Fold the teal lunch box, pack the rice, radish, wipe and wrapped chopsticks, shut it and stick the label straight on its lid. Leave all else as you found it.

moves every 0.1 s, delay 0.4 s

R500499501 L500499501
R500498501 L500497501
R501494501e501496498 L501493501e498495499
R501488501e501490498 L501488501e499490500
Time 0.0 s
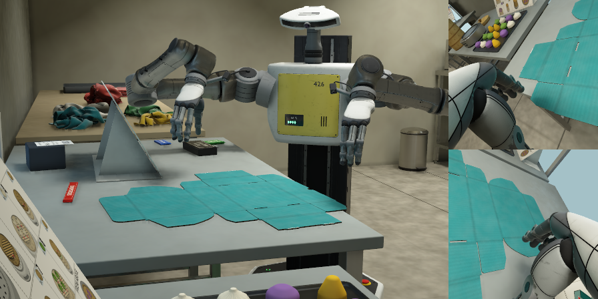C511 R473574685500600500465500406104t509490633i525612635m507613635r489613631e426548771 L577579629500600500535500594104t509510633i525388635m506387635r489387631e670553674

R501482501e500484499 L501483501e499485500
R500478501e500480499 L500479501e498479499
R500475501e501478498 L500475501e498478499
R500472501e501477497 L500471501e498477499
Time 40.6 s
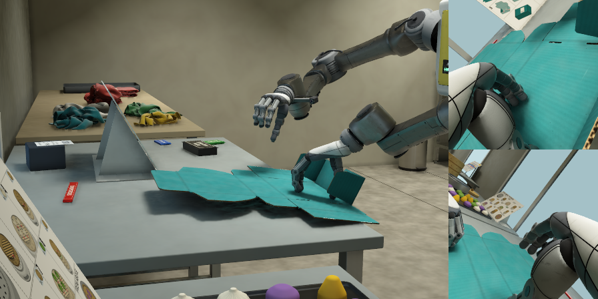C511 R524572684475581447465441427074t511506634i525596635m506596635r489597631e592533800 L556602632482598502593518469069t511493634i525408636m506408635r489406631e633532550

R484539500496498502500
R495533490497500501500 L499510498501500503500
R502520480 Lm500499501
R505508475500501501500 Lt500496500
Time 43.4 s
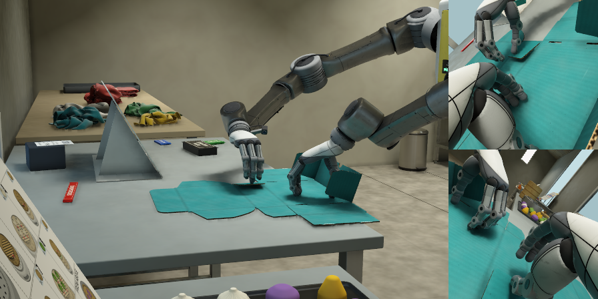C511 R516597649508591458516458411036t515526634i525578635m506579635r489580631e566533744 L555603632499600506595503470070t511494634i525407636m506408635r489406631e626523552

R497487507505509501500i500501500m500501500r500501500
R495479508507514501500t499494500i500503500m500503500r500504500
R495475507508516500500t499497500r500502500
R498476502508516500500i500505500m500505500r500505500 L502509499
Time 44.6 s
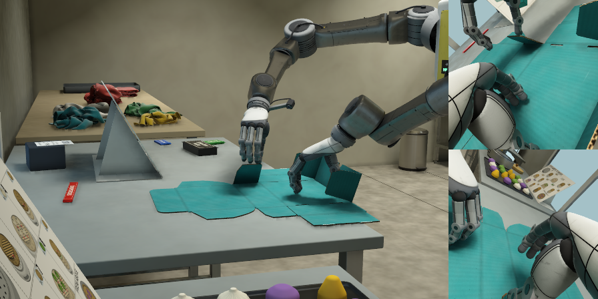C511 R522586653496598480467480408057t513514634i525587635m506587635r489588631e560501757 L555598632498600507595504470069t512492634i525406636m506406635r489405631e627519550

R532513507505518495500t500499500i500501500m500501500r500501500 L498476487502504506500t500501500
R530515506505515496500t499496499i500504500m500504500r500504500 L497480480504506510500e524495482
R526517504505513497500e498509485 L496484474506508513500i500499500m500499500r500499500e533503479
R517520502503508498500t500498500e498524497 L496486470507509515500e538510479
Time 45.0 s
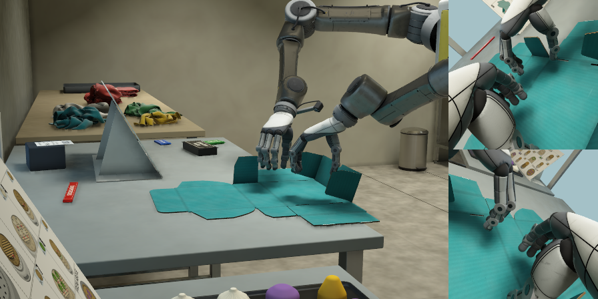C511 R537591656498599487442488420062t512512634i525590635m506590635r489591631e559487749 L555585631496600508595506469072t511493634i525405636m506404635r489404631e628511547

R508522501502503499500e499531502 L495487470507509516500
R503519500 L495487470506509516500
R501514501500500501500 L495487470506510515500
R502510501499500503500 L494489469506510515500
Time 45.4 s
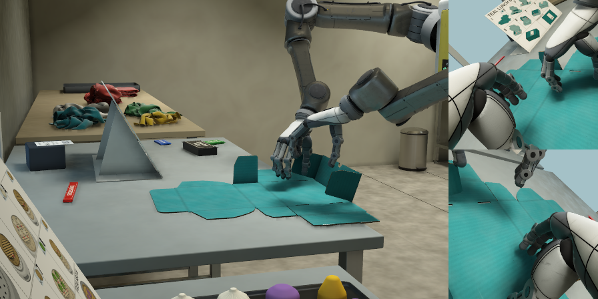C511 R547599658501600492427496432069t512508634i525594635m506594635r489594631e558489744 L553577621480596516588525460074t511494634i525404636m506404635r489403631e641511538

R502511501498500505500 L490494469506509514500
R503511502498500507500 L483503469506507511500
R504510502497500510500m500501501 L476512470506507508500
R503510502496500511500 L471518471505506506500
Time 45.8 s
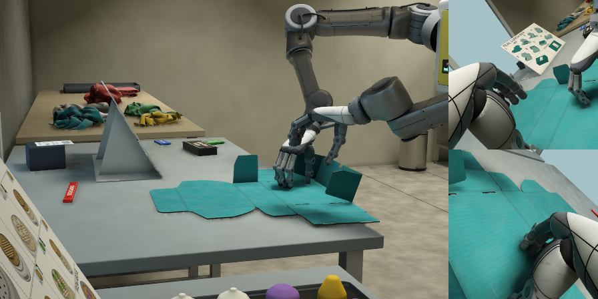C511 R548603658500600493426496433070t511507634i525594635m506594635r489594631e558495744 L550571610464589527575545452074t511494634i525404636m506404635r489403631e653516534

R503509502496500511500t500502500 L470520471504506505500
R503510502496500510500 L472523474504505504500
R502509501496500509500t500503501m501501501e502522501 L475526478504504504500
R501509501497500506500e502518501 L483532488503503504500
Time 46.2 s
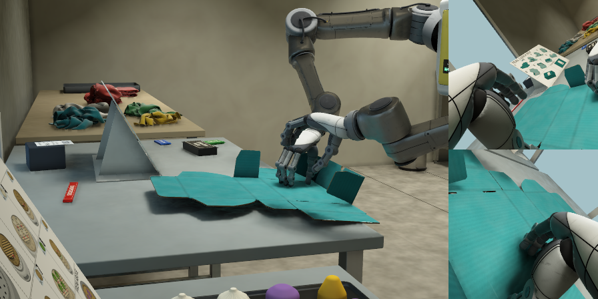C511 R548602658487599491428485433070t511507634i525594635m506593635r489594631e559499746 L540574595454579541560561448074t511494634i525404636m506404635r489403631e656530537

Re502515502 L490537499502501503500
R499510501498499502500m501501501 L494529512
L494515521500499500500
L494503524
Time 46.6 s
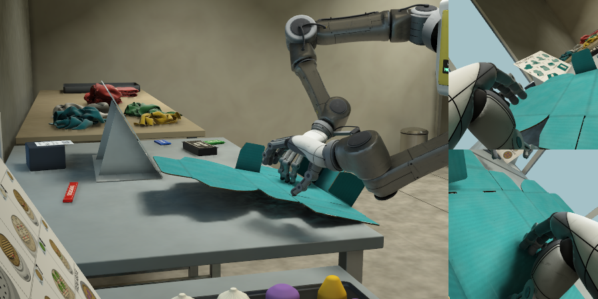C511 R549601658476596489430475433070t511507634i525594635m506594635r489594631e559504746 L529586586453573549551568448074t511494634i525404636m506404635r489403631e645538546

Rt500503500 L496496524t500499500m500501500r500501500
L498486519499501500500t500498500r500502500
L501476513499502499500t500493500i500503500m500502500r500505500
L503471514497504498500t501484500i500508500m500504500r500505500
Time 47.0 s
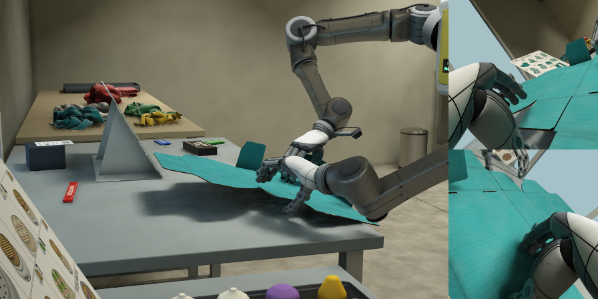C511 R549601659475596489430474433070t512508634i525594635m507594635r489594631e559504747 L527594593452572550551569449074t511494634i525404636m506404635r489403631e642545552

R498510500498500500500 L504471517496506496500t501479499i500510500m500505500
R497511500499500497500t501504501 L500479521494509495500t501478498i499510500m500506500
R497512500500499493500e500502499 L495490525493511494500t500488498i499505500m500503499
R496512500501499491500e500500498 L491500527493512494500t498509501i501500500m500504500r500504500
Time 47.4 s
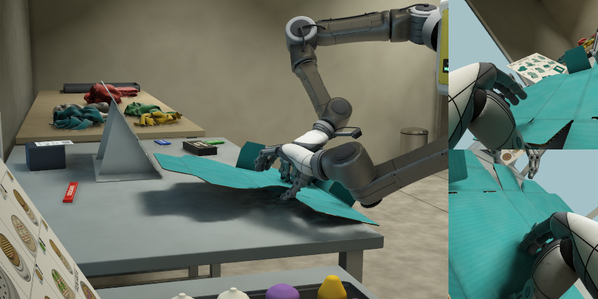C511 R549601659475596489430474433070t512507634i525594635m507594635r489594631e559504747 L527585600454574549550567446066t512489634i525407636m506406635r489407631e642539548

R497513500501500491500e500501499 L489507528492513494500i501500500m500505500r500507500
R497513500500500491500m500500501e500502499 L489514528492513495500t498513501
R498514501500500491500t501505501 L489519527492513496500t499504500m501500500r500501500
R499514500500500493500 L491523524493513496500i500503500m500502500r500502500
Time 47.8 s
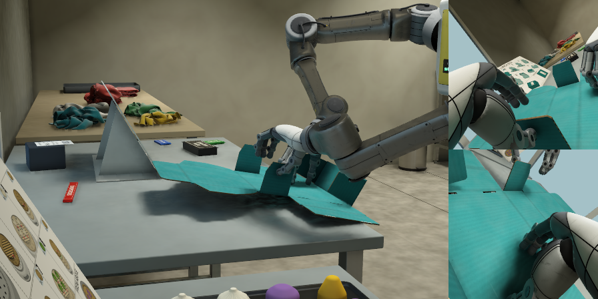C511 R549602658483598490429481433070t512507634i525594635m507594635r489595631e559502747 L527580609466581548547559434042t515472633i524416636m506411635r489409631e635530548

R500513501500499495500 L493526521493512497500t500497500i500502500m500501500r500505500
R501513501m499501501 L495524517495511499500t501490499i500505499m500503500
Rm500501501 L497519512498509499500t501489499i500505499m500503500
R502513501498500501500t501506500 L500511506498506499500t501489498i500506499m500504499
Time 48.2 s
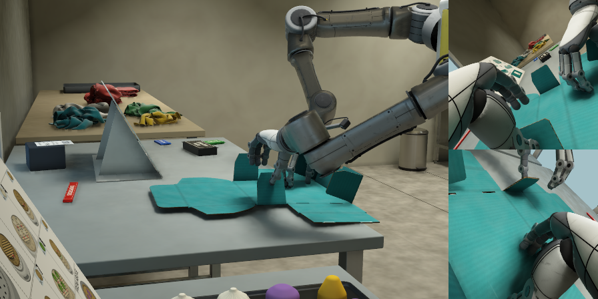C511 R548603658499600494426495433070t511507634i525594635m507593635r489595631e558495744 L523589621483589543534547418055t512487634i525416636m507415635r489415631e615526564

Rm500502501 L501502501t500491499i499506500m500505500r500503500
L503493495494501499500t500491499i499506500m500505500
L506488490490501498500t500492499i500505499m500505500r500505500
Rt501506501 L508486485487502496500t500491499i500506499m500505499
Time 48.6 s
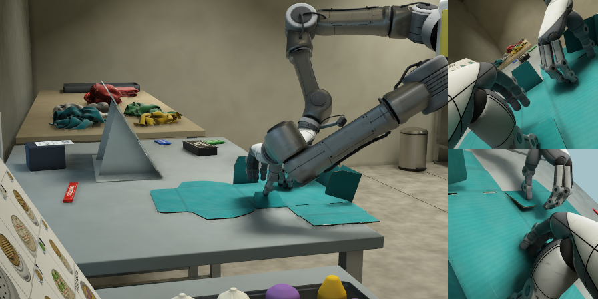C511 R548603658502600494426498432070t511507634i525594635m506593635r489595631e558494743 L522597626490591541523542412039t514476633i525422635m506419635r489420631e608531578

L510487483486502495500t500492498i500507499m500505499r500505500
Rt501507501 L512491480486502494500t500492498i500506499m500505499
L514495478486501493500t500493498i500506499m500505499r500504500
L513497479487501493500t499494499i500505499m500505500
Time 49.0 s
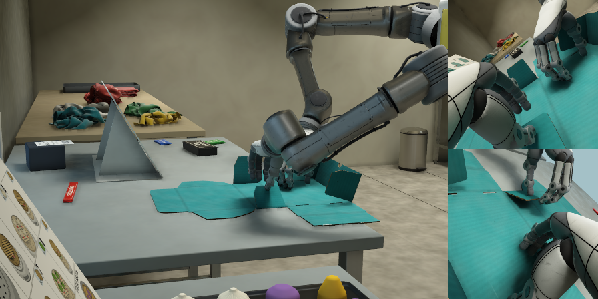C511 R548603658502600494426498432070t512507634i525594635m506594635r489595631e558494744 L524593622494596528522529407022t516466632i524430634m506425635r489425631e608521573

L512497481489501493500t499494499i499505499m500504500
L507498488493500495500t498512504i501493503m500497502
L503499495t498512504i501493503m500497502r500501500
Li501493502m500498501
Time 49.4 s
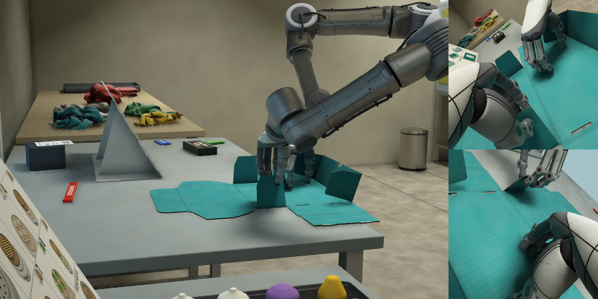C511 R548603658502600495426498432070t512507634i525594635m506594635r489595631e558494744 L530591612503600508522507403006t518457630i524438633m506432633r489429631e607509568

Rt501507500
hold
Rt501508500m500502501 Lt500501500r500499500
R501512501
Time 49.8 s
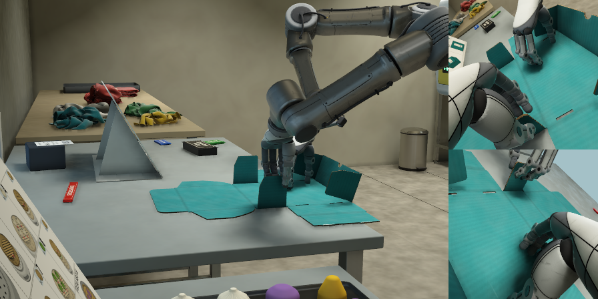C511 R548603658502600494426498432070t512507634i525594635m506594635r489595631e558494744 L532590608507600501522500402020t516467634i525432636m506430635r489430631e607506568

Lt500499500i500501500m500501500r500501500
L500500501t500496499i500502499
Lt500499500i500501500r500501500
Lt500499500i500501500r500501500
L499500501t500495499i499503499m500502499r500505500
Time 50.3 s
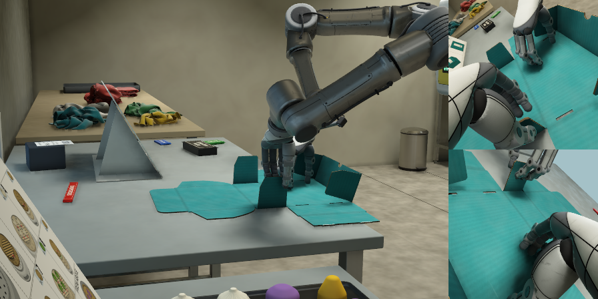C511 R548603658502600494426498432070t512508634i525594635m506594635r489595631e558494744 L532590608507600502522500402021t516468634i525431635m506431635r489430631e607506568

Lt500499500i500502500m500503500r500503500
Rt501508501 Lt500498501i500503501m500504501r500505500
Lt500499501m500504501r500505500
Lt500497501i500505500m500505500r500505500
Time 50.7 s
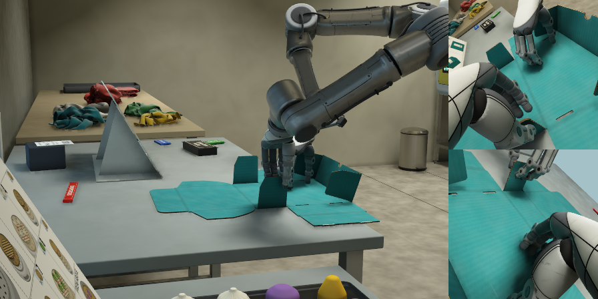C511 R548603658502600494426498432070t512508634i525594635m506594635r489595631e558494744 L532590608507600502522500402017t516465634i525433635m506432635r489432631e607506568

Lt501495500i500507499m500506499r500505500
Rt501509500 Lt501495500i500506500m500506500r500505500
Lt501494500i500505500m500505500r500505500
L501500500500500501500t501495500i500505500m500504500r500503500
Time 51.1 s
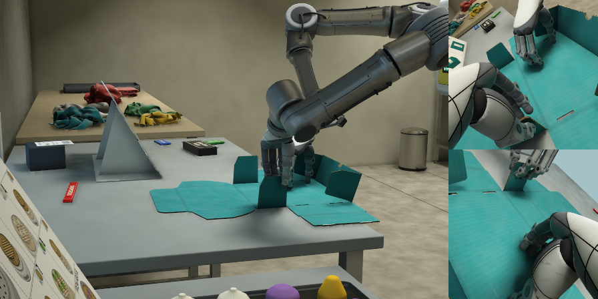C511 R548603658502600494426498432070t512508634i525594635m507594635r489595631e558494744 L532590608507600502522500402010t516463635i525436636m506437636r489439631e607506568

L505500501499500505500t501490496i499505497m500502498r500502499
L509501502498500510500t502480491i498509495m500504497r500504498
L513501503497500514500t503471486i497513493m499506496r500505498
L515500504496500515500t503473487
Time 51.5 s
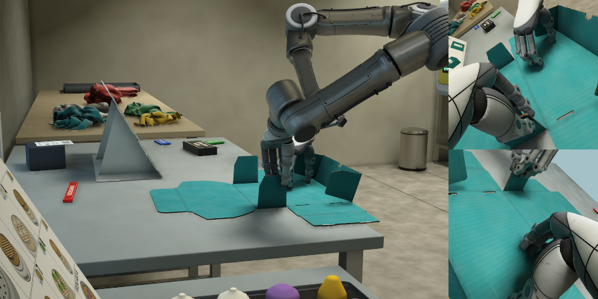C511 R548603658502600494426498432070t512508634i525594635m507594635r489595631e558494744 L532590608507600502522500402001t517459635i525442636m506442636r489443632e607506568

R501512501 L517501504497500515500t503474488m499507496r500505498
L517503504497500515500t503474488r500506497
Rt502510501 L518506505497500513500t502474489m500507497
Rm498502501 L517507505498500511500t502474488
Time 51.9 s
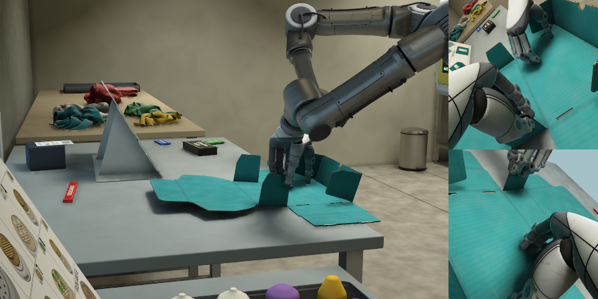C511 R548603658502600494427498432070t511507634i525594635m507594635r489595631e558494744 L535590609487599496522499402000t517457634i525444635m506443635r489443632e615501558

L517510505499501507500t502474488r501505498
L516512504500501504500t502473488i497514494r501504498
Rt502511500 L515514504500500501500t502474488i498510496
L514516503t502474488r500504498
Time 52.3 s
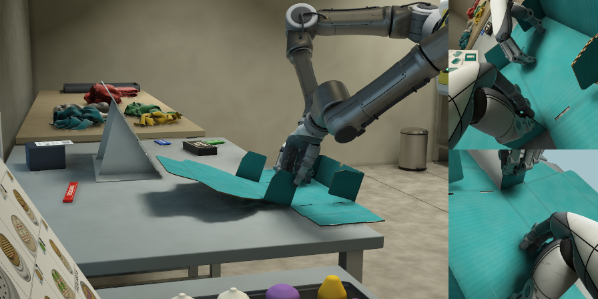C511 R548603658502600494427498432071t511507634i525594635m507594635r489595631e558494744 L541591610467594492523500403000t517457634i525444634m506444634r488444631e623499550

Rt502512500 L512517503501499499500t502474489i498511495
Rm499501501 L510516504501498499500t501476489i498508496m500508496
L508516505503494499500t501476490i498507497m500509496
L504511508505489500500t502479490i498512495m500505498r500501500
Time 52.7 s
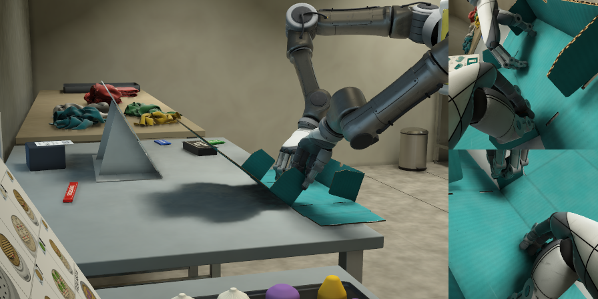C511 R548603658502600494427498432071t511507634i525594635m507594635r489595631e558494744 L547594612463592491522500402000t518456633i524448633m506443635r489443631e625501548

L501507509506485500500t502479490m500504498
Rt502513500m499501501 L499505510506484500500t502479490
L497503510507483500500t502480490m500504498
L495502509506483500500t502480490r500501500
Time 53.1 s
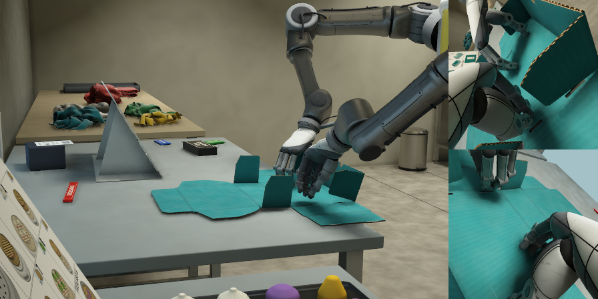C511 R548603658502600494427498432071t511507634i525594635m506594635r489595631e558494744 L550600614464593492531504405000t519450632i525444635m506447633r489448629e627505547

Rt502513500 L495503508505486501500t502480490i494514494
Rm499500501 L496505506504489501500t501487494i495510496m500502499r499500500
Rt502514500 L498509503502493500500t501496498i496504498m500500501r500499501
L499512502501498500500t499504500i498499500m500498501r500498501
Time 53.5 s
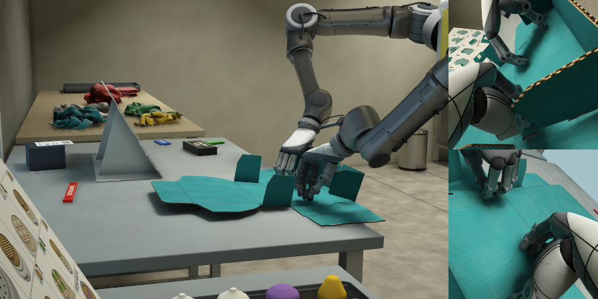C511 R548603658502600494427498432071t511507634i525594635m506594635r489595631e558494744 L549602618467594492554512417000t519450632i528445635m506447633r489447630e624506549

L499512501r500498501
Rm499499500 Lt501495498i500500501m500499500r500499500
L499512499499500500500t503484494i499505498m500503498r500501499
Lt505475489i497510495m500506497r500503499
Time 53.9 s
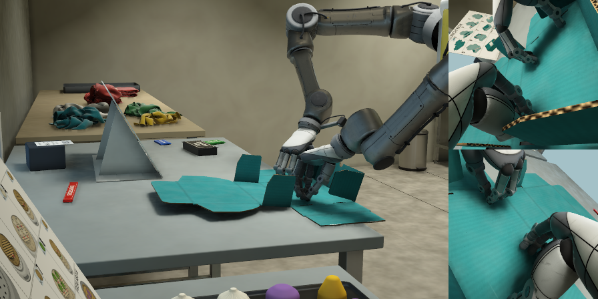C511 R548603658502600494427498432070t512508634i525594635m506595636r489595631e558495744 L548603620467594493563516424000t518455633i525447634m506447634r489447631e624508550

Rm499498500 L499512499r500502499
L499510499
L499502499t502482493i498506497m500501499r500498500
L499491499t500495499i500499500m500496501r500494501
Rt502514501m500498501 L498479500t498508502i501492501m500491502r500490501
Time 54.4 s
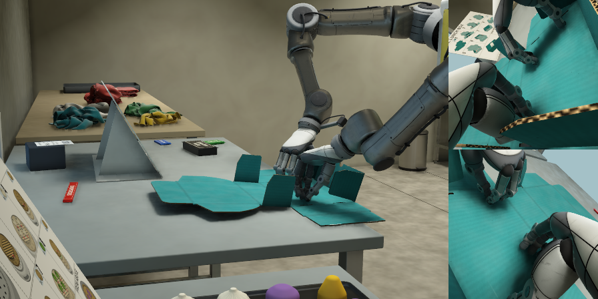C511 R548603658502600494427498432070t512508634i525594635m506595635r489595631e558494744 L548603620466594493563517424000t518454633i525448634m507448633r489448630e624509550

Rt502515501 L500470501t499507502i500496501m500494502r500494501
Rt503516500 L501469501t498509501i500494500m500493501r500494501
L500470500t499503500i499498500m500498500r500498501
L500471498501499500500t499505500i499495500m500495500r500495500
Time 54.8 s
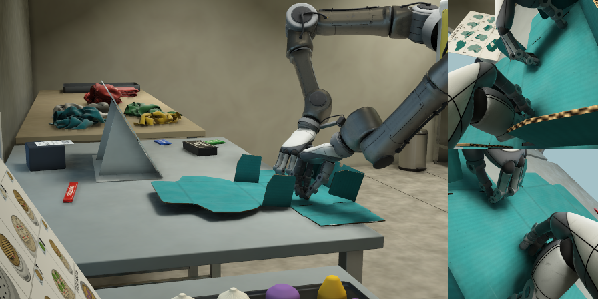C511 R548603658503600495427498432071t511506634i525594635m506594635r489595631e558494744 L547599620467594493563516424000t518454633i526443635m507443634r489442630e624504549

Rt503516500 L503474496503498499500t500502500i499498500m500498500r500498500
L509480489507496499500t499505500i500495500m500495500r500495500
L515486482511494499500t500502500i500498500m500498500r500498500
L519491477513492499500t499505500i500496500m500496500r500495500
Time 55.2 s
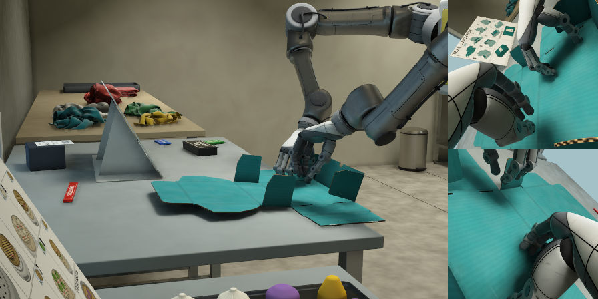C511 R548603658503600494427498432070t511507634i525594635m506594635r489595631e558494744 L548585619466594493563517424008t517462634i525437635m507437635r489437631e625492548

L521494476515490499500t500502500i500498500m500498500r500498500
Rm500497501 L522495475515490499500t499505500i500495500m500495500r500495500
L522494474515490499500t500502500i500498500m500498500r500499500
L521494475516490499500t499504500i500496500m500496500r500496500
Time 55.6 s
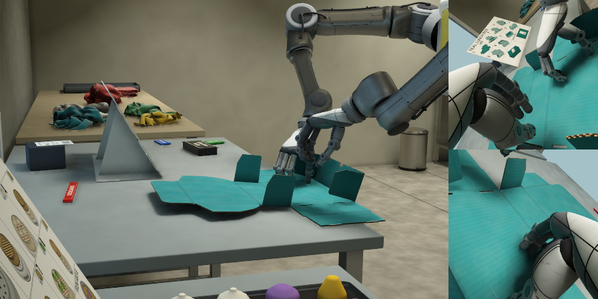C511 R548603658502600494427498432070t511507634i525594635m506594635r489595631e558494744 L554578613468595503570526433017t516466634i525433635m507433635r489432631e638494539

L522496474516490499500t500502500i500498500m500498500r500498500
Rt503517499 L523502473515490499500t499505500i500495500m500495500r500495500
L524509472515490497500t500502500i500498500m500499500r500498500
L526519471515490495500t499504500i500496500m500496500r500496500
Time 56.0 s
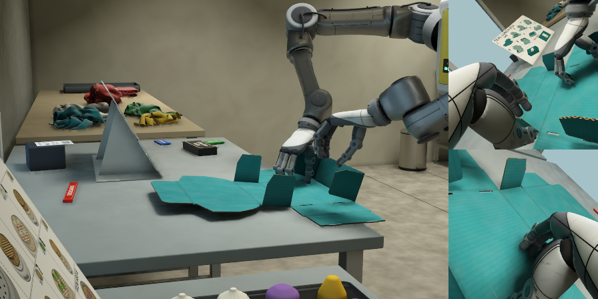C511 R548603658502600494427498432070t511507634i525594635m506594636r489595631e558494744 L564575603468593520579538452025t515470634i525429635m507429635r489428631e661505530

L527526470514489494500t500502500i500499500m500498500r500498500
Rt503518500m499497500 L527529469514489494500t499505500i500495500m500495500r500495500
L527530469515489494500t500502500i500499500m500499500r500499500
L528531469515489494500t499504500i500496500m500496500r500496500
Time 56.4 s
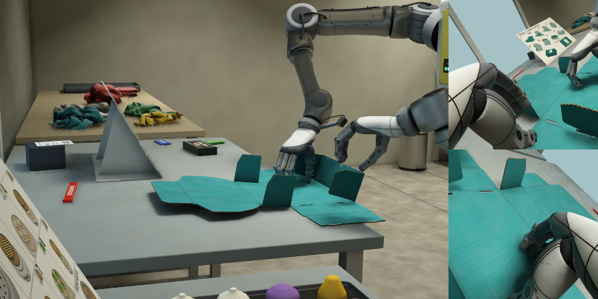C511 R548603658502600494427498432071t511507634i525594635m506594636r489595631e558494744 L574577591468588536587542473032t515474634i525425635m507425635r489424631e685520528

L528531470514490494500t500502500i500499500m500499500r500499500e537527516
L525533473513491494500t499505500i500495500m500495500r500495500e530526516
L520536477512491494500t499507500i500493500m500493500r500493500
Rm500496500 L509543486511494496500r500494500
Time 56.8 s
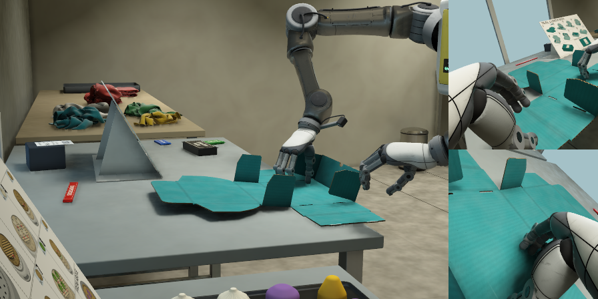C511 R548603658502600494427498432071t511507634i525594635m506594635r489595631e558494744 L586589578469581550593537497040t514477634i525421635m507421635r489421631e704532533

Rt503519499 L500547497509496498500
L493539508506498498500t500501500
L492527516504499499500
L492515523
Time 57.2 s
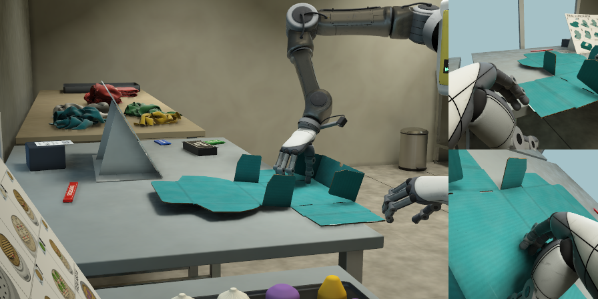C511 R548603658502600495427498432070t512507634i525594635m506595635r489595631e558494744 L595605569468573561595529514054t513484634i525414635m507414635r488413631e713544540

Rm500496501 L492505526
Rt503520500 L494489518
L497475507
L499466503500500499500
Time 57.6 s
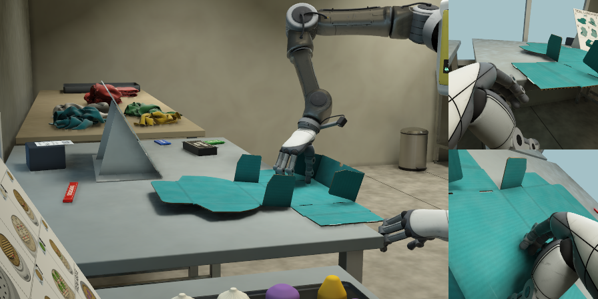C511 R548603658503600495427498432071t511507634i525594635m506594635r489595631e558494744 L592617575468569565595527518056t513485634i525413635m507413635r488413631e709556547

L499461506501500498500
L497456511501501497500
Rm500495500 L495453516501502497500
L492455524501503497500
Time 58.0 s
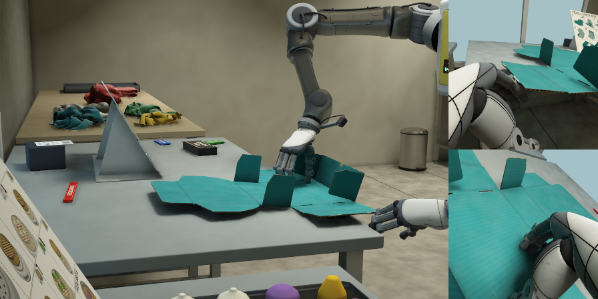C511 R548603658502600495427498432070t512507634i525594635m506594635r489595631e558494744 L590608580468569565595527518056t513485634i525413635m507413635r488413631e709551543

L491461530501504498500
L491471531501504499500
L491480531500505501500
L491484530500505501500
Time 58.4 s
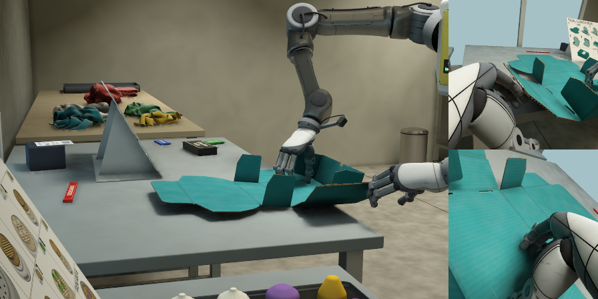C511 R548603658502600495426498432070t512507634i525594635m507594635r489595631e558494744 L588589587473570567596522516056t513485634i525414635m507413635r488413631e705534534

L491486527500505501500
L495492516i501499501
L499498503
L503506487500502501500
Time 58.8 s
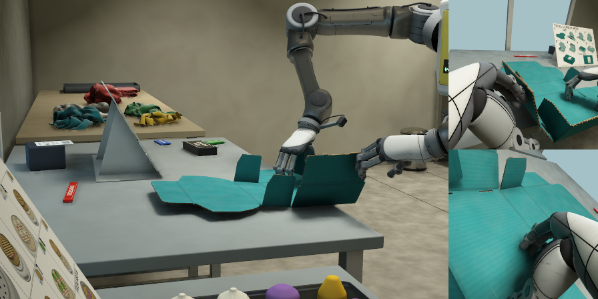C511 R548603658503600495426498432070t511507634i525594635m507594635r489595631e558494744 L585579600477569568597522510056t513485634i525414635m507413635r488413631e695528531

Rm500496501 L505513474499504501500
L506517465499505501500
Rt503519499 L505518460497506503500i500500499e511504502
L501513460494508504500e503502501
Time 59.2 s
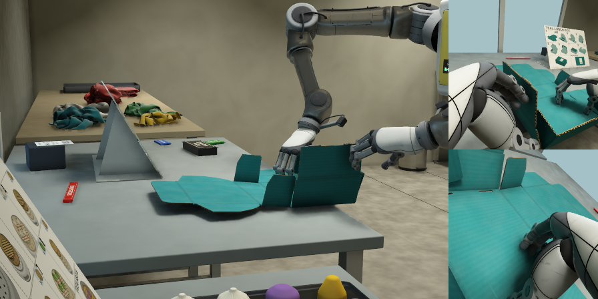C511 R548603658503600495426498432070t512508634i525594635m507594635r489595631e558494744 L584578602479569569597523507056t513485634i525413636m507413635r488413631e694528530

L496507464491510505500e493496498
L490501470488511506500
L486495477487512506500
L482487488487513505500
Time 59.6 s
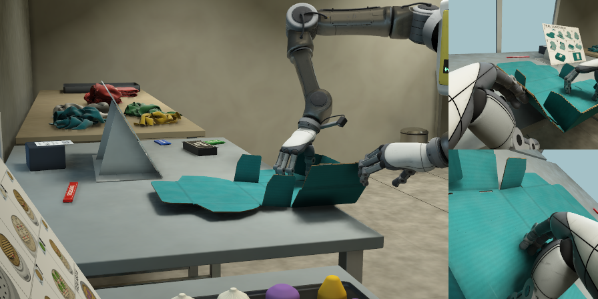C511 R548603658502600495426498432070t512508634i525594635m507594636r489595631e558494744 L586585585482572567596527496056t513485634i525413635m507413635r488413631e697528531

L478481498487513504500
Rm499496500 L476478502487513504500
L475477503487513504500
L475476504487513504500
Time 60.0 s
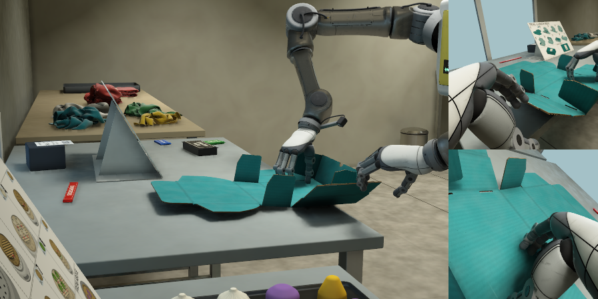C511 R548603658502600495426498432070t512508634i525594635m507594636r489595631e558494744 L581583574487582556590533473056t513485634i525413635m507413635r488413631e689523529

L476477505488513503500
L478479504489511503500
L482482503490509503500
L489489502494506502500
